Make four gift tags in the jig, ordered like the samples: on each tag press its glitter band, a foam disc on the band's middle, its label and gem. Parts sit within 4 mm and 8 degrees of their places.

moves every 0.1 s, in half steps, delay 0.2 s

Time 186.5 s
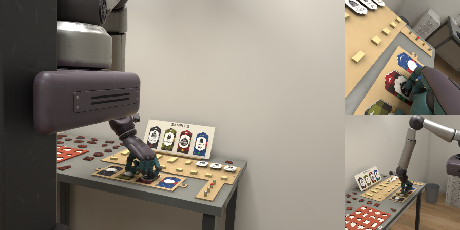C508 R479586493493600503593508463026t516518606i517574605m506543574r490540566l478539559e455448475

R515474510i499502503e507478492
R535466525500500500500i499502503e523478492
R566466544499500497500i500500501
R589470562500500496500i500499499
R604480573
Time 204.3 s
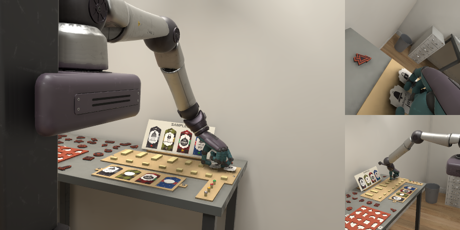C508 R543585527501600500593500464021t516522606i517571607m506544569r490540561l479539555e490476472

hold
R499496497
Rt500503500r500501499l500501499
R501496498i500498500
R501496498r500501500
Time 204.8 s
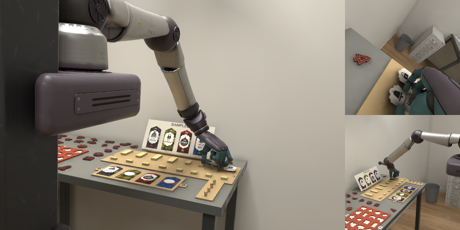C508 R543585527500600500593500464017t517524605i518567607m506544565r490541558l478540553e490475472

R501494498m500500502r500500501l501500501
R499492497m500500503r500500502l501499502
R499492497m500500504r500499503l501499503
R499490497i500500501m500500503r500499503l500499503
R501490498m500500503r500499503
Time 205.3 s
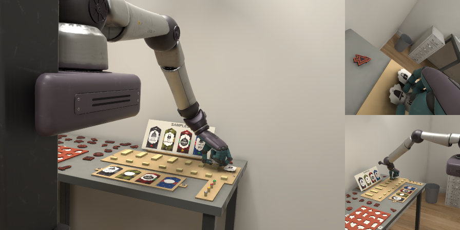C508 R543584527500600500593500464014t517526606i518565607m506544566r490542559l479541553e490475472

R499488497l500500502
R488484487503500499500m500500502r500500502
R475480472505500498500m500500502r500500502l501500502
R450476447508500497500
R431476426508500497500e453402505
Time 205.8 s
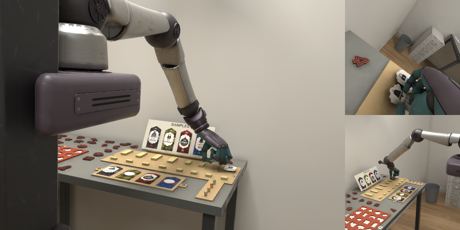C508 R543583526500600500593500464014t517526606i518566608m506544570r490540563l478540557e490472472

R415480411508500497500m500500501e438402505
R409484405508500497500e425412504
R408490402510500497500r500500501e418430505
R408496402510500497500
R406500401510500497500
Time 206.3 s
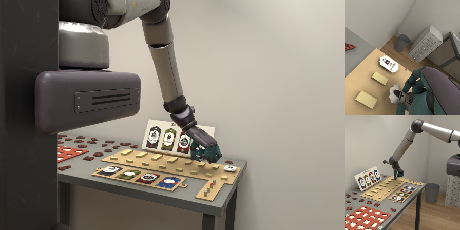C508 R530579514503600506593499464014t517526606i518566608m506544572r490541564l479540558e481454472

R406504401510500497500
R408510402510500497500
R413518406510500497500e374506507
R430520424508500497500
R449520445506500496500
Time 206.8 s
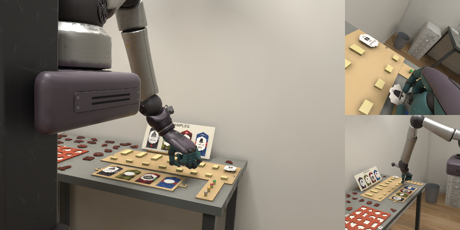C508 R511579495505599513594500465014t517526606i518566608m506544573r490540565l479540558e461445473

R472514467
R488508482503502499500
hold
hold
R501500498
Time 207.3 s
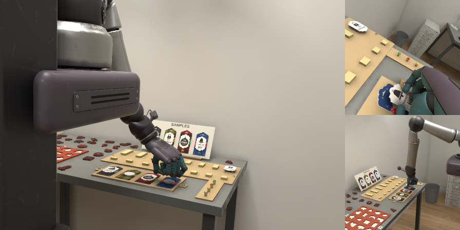C508 R501582485507598517594500465014t517526606i518566608m506544573r490540565l479540558e444449474

hold
hold
hold
R503500499
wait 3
R502506494500496500500
R503512493500494500500
R502516490
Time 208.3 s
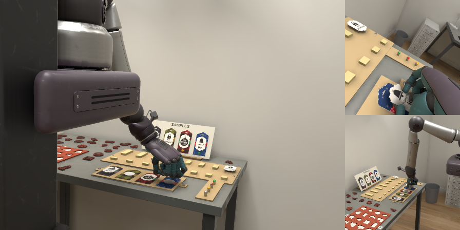C508 R501583485507598517593500464014t517526606i518566608m506544573r490540565l479540558e444449474

R500516494m500500501
R502512496500498500500t501499501i500501500l500499501
R501508498t500497501i499504500m500500501r500500501
R501506498t500496501i499505500m500500501
R501506498i499504500
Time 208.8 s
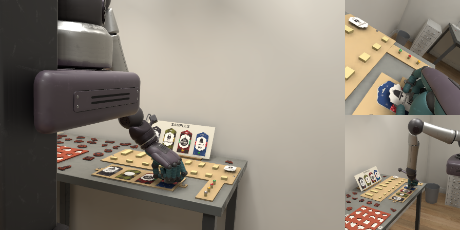C508 R502586484506598517594500467015t517526606i518566608m506544573r490540565l479539559e442453475

Rt500499500
Rt499496500i499505500
Rt499495500
hold
Rt500497500i500502500
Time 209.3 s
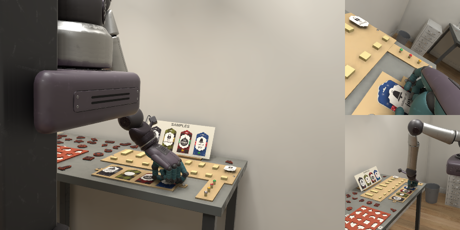C508 R502587484506598517594500467023t516521607i516573608m506544574r490540566l479539559e442454475

Rt500498500
hold
hold
Rt500499500i500499500
hold
Rt501500500
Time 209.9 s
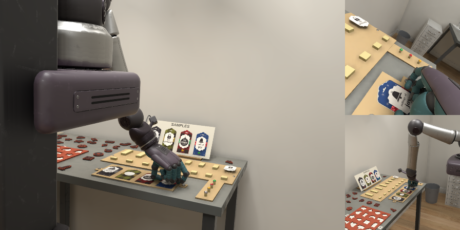C508 R502587484506598517594500467028t516517607i516576608m506544574r490540566l479539559e442454475

hold
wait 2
R501498498
R501494498t500501500
R501488498499500502500
R497488501493500506500t499501500
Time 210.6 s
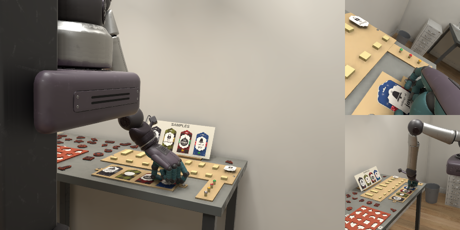C508 R502587484506598517594500467027t517517606i516575608m506544574r490540566l479539559e442454475

R490490503486500514500
R475494509478500521500
R462496515475500524500
R465500516481498520500
R477504510
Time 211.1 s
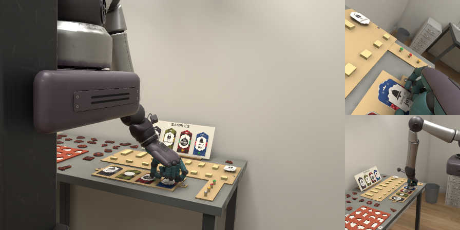C508 R500585485501599511594503467026t516518606i516575608m506544574r490540566l479539559e452449475

R490512503
R496514498
R499514497499500502500i500501500
hold
Ri500502502
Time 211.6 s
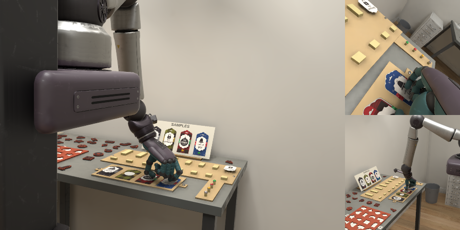C508 R495586486493600503594508467026t516518606i516575606m506544574r490540566l479539559e462446474

Ri499502503
Ri499502504
hold
R496502498
R496490498i499503504
R507480503i499503504
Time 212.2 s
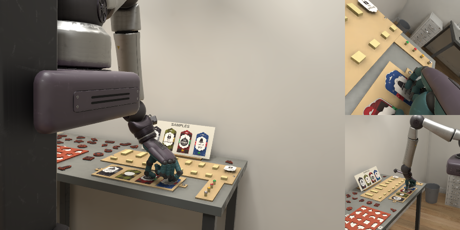C508 R496586486493600502594507467026t516518607i517574606m506544574r490540566l479539559e463447474

R529470514500500500500i499503504e522478489
R561466531e541486489
R592468550499502497500i500499499e561494488
R613478563499502497500i501498497
R625484570500502496500i501498497
